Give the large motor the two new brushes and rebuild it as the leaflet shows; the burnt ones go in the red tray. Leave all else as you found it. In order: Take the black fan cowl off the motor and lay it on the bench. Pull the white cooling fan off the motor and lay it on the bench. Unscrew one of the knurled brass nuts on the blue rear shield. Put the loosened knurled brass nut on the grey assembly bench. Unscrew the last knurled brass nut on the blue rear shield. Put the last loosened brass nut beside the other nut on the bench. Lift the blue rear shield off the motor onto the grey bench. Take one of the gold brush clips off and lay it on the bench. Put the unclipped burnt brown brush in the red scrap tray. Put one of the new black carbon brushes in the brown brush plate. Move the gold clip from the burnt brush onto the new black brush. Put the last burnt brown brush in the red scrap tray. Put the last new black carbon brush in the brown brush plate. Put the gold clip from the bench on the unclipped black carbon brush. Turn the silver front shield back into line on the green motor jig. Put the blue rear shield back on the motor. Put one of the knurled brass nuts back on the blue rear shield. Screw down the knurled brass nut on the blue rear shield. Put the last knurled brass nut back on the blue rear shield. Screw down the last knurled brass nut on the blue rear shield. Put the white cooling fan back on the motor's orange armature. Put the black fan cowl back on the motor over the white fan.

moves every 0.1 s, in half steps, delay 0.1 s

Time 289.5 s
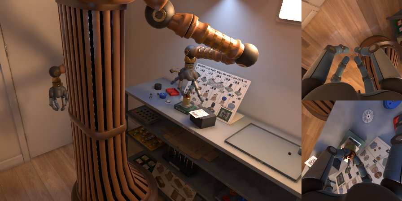C528 R564669609500600499582500557020t500480679i646500657m500520679r356500659e612575519 L340724635500600500563500578030t500525679i524500679m500475679r475500679e426619680

Rt500505500m500496500r498500498
hold
Rt500505500m500495500
Rt500505500m500495500
Rt500505500m500495500
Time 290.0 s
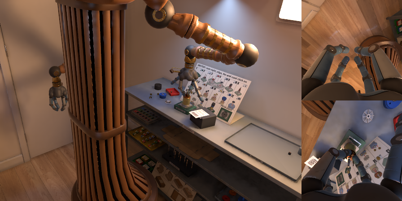C528 R565669608500600500582500557010t500486679i646500657m500515679r357500660e612575519 L340724635500600500563500578030t500525679i524500679m500475679r475500679e426619680

Rt500505500m500495500
Rt500501499m500498499
Rt500504497i498500502m500493496r498500498
Rt500507495i494500505m500489493r502500502
Rt500508495i492500507m500487492r507500505
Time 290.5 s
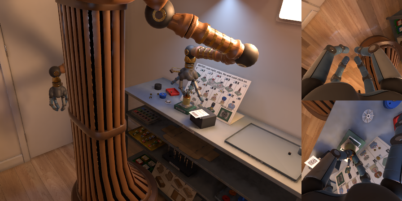C528 R565669608500600500582500557004t500489679i645500658m500513679r357500661e612575519 L340724635500600500563500578030t500525679i524500679m500475679r475500679e426619680

Ri492500506m500488493r509500507
Ri492500506r508500506
Ri492500506r503500502
Rt500507496i492500505r501500501
Ri492500505
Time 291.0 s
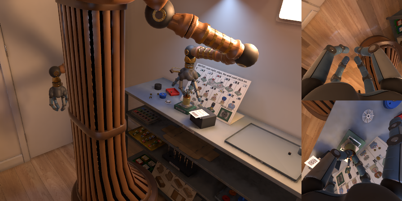C528 R565669608500600500582500557003t500489678i633500668m500512679r371500671e612575519 L340724635500600500563500578030t500525679i524500679m500475679r475500679e426619680

R500494498t500509495i494500504m500486492r499500499
R500484498i493500504
R500474498i495500503r501500500
R498468498i498500501m500485491r504500502
R498458498i498500501r505500503
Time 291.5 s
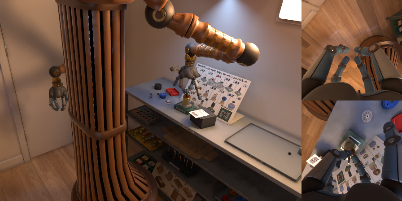C528 R565665609500600500582500557003t500489678i622500675m500512679r372500671e612574519 L340724635500600500563500578030t500525679i524500679m500475679r475500679e426619680

R500440498r506500503e512466503
R492434505500496502500e513462515
R476446522500488502500i498500501r504500502
R456462540500478500500r504500502
R441474559500468500500
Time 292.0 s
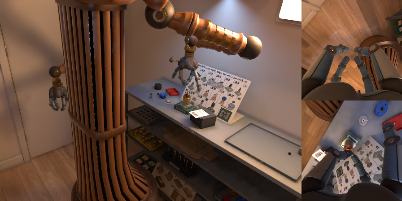C528 R561650612500600500578500562003t500489678i620500676m500512678r379500675e615567522 L340724635500600500563500578030t500525679i524500679m500475679r475500679e426620680

R430482570500464500500e485488609
R426484572500462500500e478484615
R428482572500462500500r502500501e473486610
R430486570500462500500e465492605
R438490573502462500500e462494595
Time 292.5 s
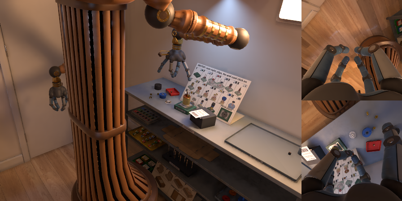C528 R542645632500600499552501586003t500489678i620500676m500512678r383500677e610563551 L340724635500600500563500578030t500525679i524500679m500475679r475500679e426620680

R446500574502462500500e460494587
R459514577502464500500e459498577
R477534578502464502500e458508565
R502552574502466502500e464516547
R527568563502474500500e474522528
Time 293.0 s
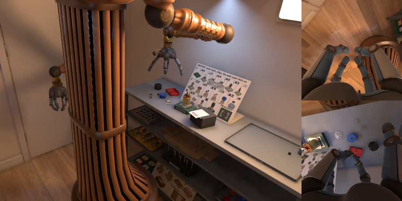C528 R531650654500600498518502598003t500489678i620500676m500512678r383500677e599563575 L340724635500600500563500578030t500525679i524500679m500475679r475500679e426619680

R546576550504482500500e481528514
R559582539504486500500e486532503
R566580532504490500500e488534497
R564576528504494500500e486534499
R556566521502494498500e486530501
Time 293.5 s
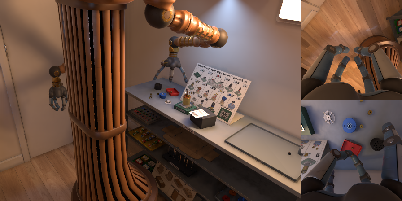C528 R545671667499600499503501600003t500489678i620500676m500512678r383500677e593570580 L340724635500600500563500578030t500525679i524500679m500475679r475500679e426619680

R543550514502496498500e488522503
R525530508
R514512501
R504502496502500498500
hold
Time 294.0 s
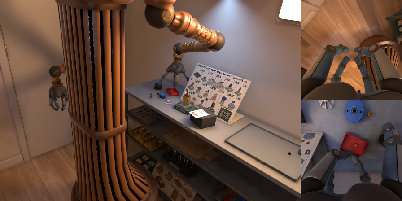C528 R553681671500600499500501600003t500489678i620500676m500512678r383500677e590575580 L340724635500600500563500578030t500525679i524500679m500475679r475500679e426619680

hold
hold
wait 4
R498514496
R498532496
R498546496
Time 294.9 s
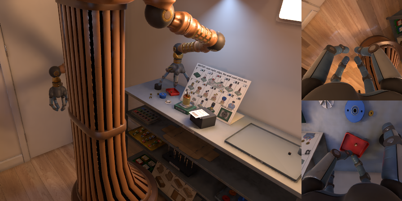C528 R553682670500600499500501600003t500489678i620500676m500512678r383500677e590575580 L340724635500600500563500578030t500525679i524500679m500475679r475500679e426619680

R500546496
R500536496e486518505
R500522498e492506503
R500510498
Rt500507496m500489494
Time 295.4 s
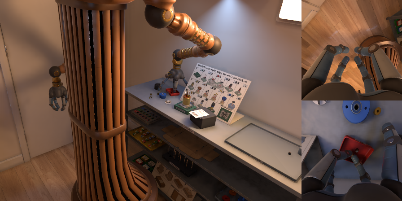C528 R553693670500600499500501600003t500489678i620500676m500512678r383500677e587581581 L340724635500600500563500578030t500525679i524500679m500475679r475500679e426619680

Rt500502499m500496498
Rt500499500m500501500
Rt500499500m500501500
Rt500498500m500502500
Rt500498499m500502499
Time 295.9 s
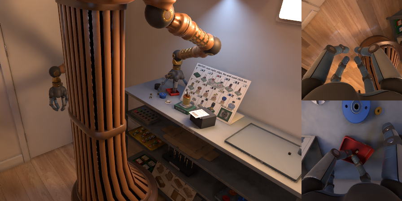C528 R553694670500600499500501600006t500488679i620500676m500513679r383500677e586581581 L340724635500600500563500578030t500525679i524500679m500475679r475500679e426620680

Rt500494500i505500497m500505500r495500497
Ri515500491m500505500r484500491
Rt500496501i516500490r480500488
Ri515500490r484500489
Rt500499500i512500491m500501500r486500490
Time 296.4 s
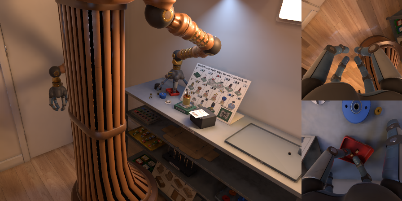C528 R553694670500600499500501600018t500481679i632500669m500518678r369500669e586581581 L340724635500600500563500578030t500525679i524500679m500475679r475500679e426620680

Ri509500492r490500492
hold
Ri505500496
Ri505500496
R498494498r499500499
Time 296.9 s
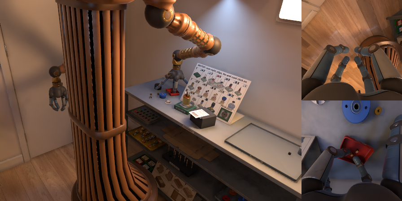C528 R553694670500600499500501600019t500481679i641500662m500519679r355500659e586581581 L340724635500600500563500578030t500525679i524500679m500475679r475500679e426620680

R498478498
R496458496t500497500m500503500
R479438486t500496500m500504500
R460426476e520466496
R443426467e518464500
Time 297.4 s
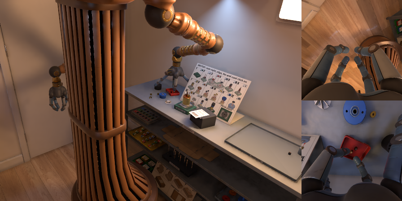C528 R551685669500600500500500600024t500478679i646500658m500521678r354500658e589578580 L340724635500600500563500578030t500525679i524500679m500475679r475500679e426620680

R433428462e514470501
R432428454498502502500e512474499
R440428449498506502500e514474495
R462434432498512502500e524478478
R485440418498520500500
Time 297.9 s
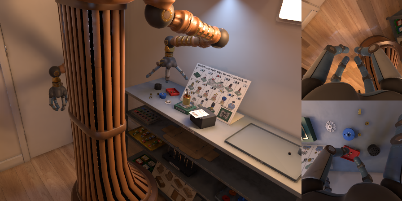C528 R534665659500600500502500600027t500477679i646500658m500523679r354500658e595569578 L340724635500600500563500578030t500525679i524500679m500475679r475500679e426619680

R516452411498528500500
R540468407498532502500e549494418
R556478408498534502500e550492406
R564484411498534502500e543496401
R566488411498534500500e537500397
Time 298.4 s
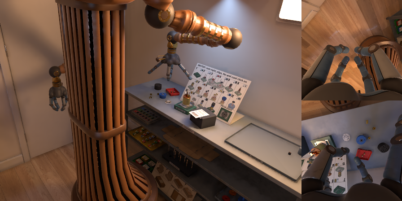C528 R539654636500600501528499596027t500477679i646500658m500523679r354500658e607566558 L340724635500600500563500578030t500525679i524500679m500475679r475500679e426620680

R564488411498534500500e533496394
R566488413498532500500e527492392
R567490415498530500500e522490389
R569494416498528500500e516488389
R571496416498526500500e510484388
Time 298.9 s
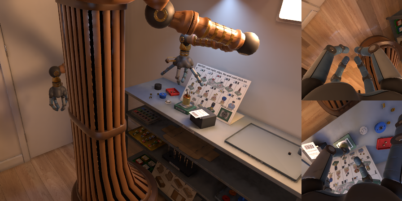C528 R557651613500600501556500583027t500477679i646500658m500523679r354500658e615564527 L340724635500600500563500578030t500525679i524500679m500475679r475500679e426619680

R571500418498522500500e503482390
R571504420498518500500e497484391
R573506422498516500500e491484395
R577506422498514500500e487480398
R577510424500512500500e482476406
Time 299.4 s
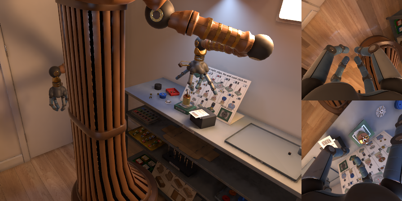C528 R577651590500600500571500570027t500477679i646500658m500523679r354500658e615560496 L340724635500600500563500578030t500525679i524500679m500475679r475500679e426620680

R576516428500510500500
R578518428
R578520430498502498500
R580520433e477484438
R580522435500502500500e479482446
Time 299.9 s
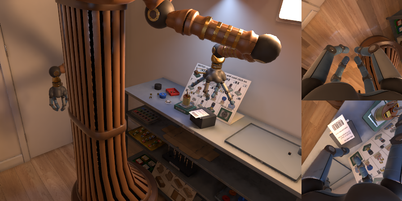C528 R598656570500600500576501565027t500477679i646500658m500523679r354500658e608555471 L340724635500600500563500578030t500525679i524500679m500475679r475500679e426619680

R578522432e478482450
R578522432
R578522432500500498500
R580522435
R580522435e486492475
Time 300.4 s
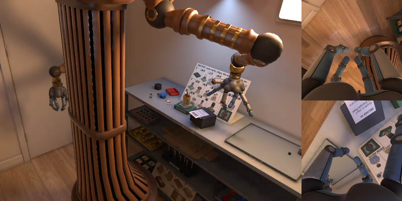C528 R620662552499600500576501564027t500477679i646500658m500523679r354500658e601552458 L340724635500600500563500578030t500525679i524500679m500475679r475500679e426619680

R578522434
R578522432
R578522432
R578520432e495506494
R580522435e500508502
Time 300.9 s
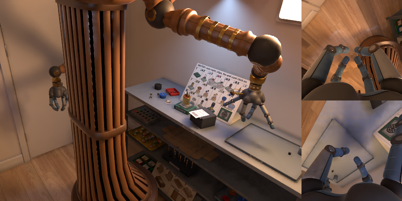C528 R643669533499600500576501564027t500477679i646500658m500523679r354500658e597553451 L340724635500600500563500578030t500525679i524500679m500475679r475500679e426619680

R580522435e500512504
R578522434e503514508
R578520434
R578520436
R578520436
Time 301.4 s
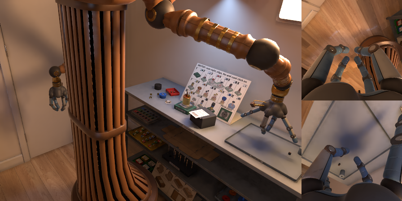C528 R665676515499600500576501565027t500477679i646500658m500523679r354500658e597556453 L340724635500600500563500578030t500525679i524500679m500475679r475500679e426620680

R578522436e513524531
R576522436e515526537
R569518444e517526542
R552512456
R535506471
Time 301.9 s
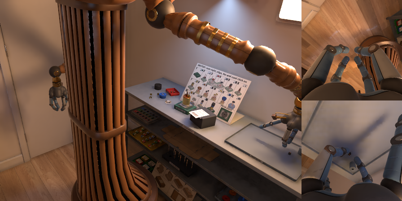C528 R686682497498600501576501564027t500477679i646500658m500523679r354500658e601564461 L340724635500600500563500578030t500525679i524500679m500475679r475500679e426619680

R517502485
hold
hold
hold
hold
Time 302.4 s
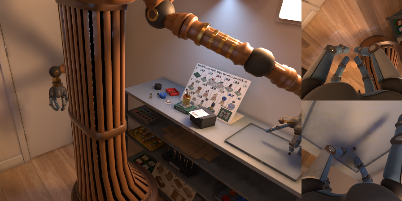C528 R691683493499600500576500564027t500477679i646500658m500523679r354500658e602567465 L340724635500600500563500578030t500525679i524500679m500475679r475500679e426619680

hold
R496496504
hold
hold
R498496500
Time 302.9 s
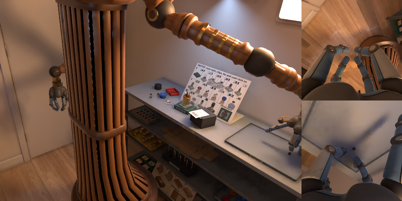C528 R691683494500600500577500564027t500477679i646500658m500523679r354500658e602566465 L340724635500600500563500578030t500525679i524500679m500475679r475500679e426619680

hold
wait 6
R498502504500504500500
R497508508500510500500
R497516510500514500500
R497520510500512500500
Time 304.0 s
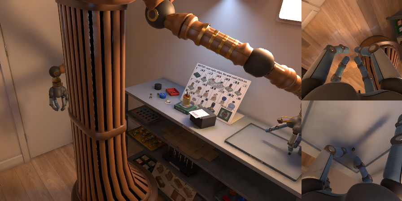C528 R691685495499600500580500560027t500477679i646500658m500523679r354500658e602567466 L340724635500600500563500578030t500525679i524500679m500475679r475500679e426619680

R497528508500508498500
R498534502
R498528500
R498516500
R498506500498500500500
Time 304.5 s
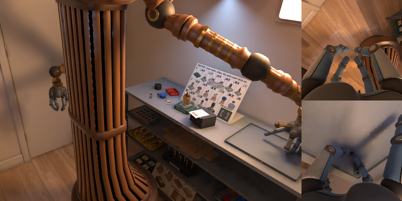C528 R691693496500600500583500556027t500477679i646500658m500523679r354500658e602573470 L340724635500600500563500578030t500525679i524500679m500475679r475500679e426619680

R498500500
hold
hold
Rt500503500m500498500
Rt500505500m500496500
Rt500505500m500496500
